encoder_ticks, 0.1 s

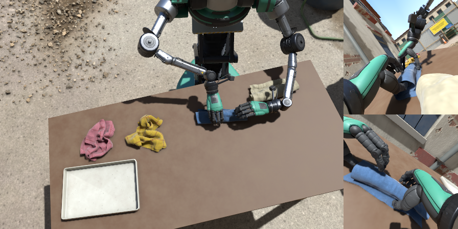R joints 93 33 -111 106 20 -58 101, 552 -17 824, 24 13 -96, 96 8 25, 62, tips 15 8 124, 21 85 125, 4 86 125, -13 86 122, -27 88 109. L joints 43 35 -40 68 139 -65 -98, 545 85 845, 11 -77 -63, -10 62 -78, 40, tips 15 -19 124, 21 -74 125, 4 -74 125, -13 -75 122, -28 -77 109. Torso joints 228. Base. Camera 1152 -166 2154, -42 -7 -91, 0 100 -7
3102,2419,785,3257,2280,1390,3200,62,15,8,124,21,85,125,4,86,125,-13,86,122,-27,88,109,2535,2442,1588,2816,3626,1307,936,40,15,-19,124,21,-74,125,4,-74,125,-13,-75,122,-28,-77,109,228,0,0,2048

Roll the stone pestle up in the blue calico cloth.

3097,2416,784,3254,2273,1390,3204,64,17,7,124,21,85,125,4,86,125,-13,86,122,-27,88,109,2536,2433,1586,2817,3622,1314,938,40,15,-19,124,21,-73,125,4,-74,125,-13,-75,122,-28,-77,109,228,0,0,2048
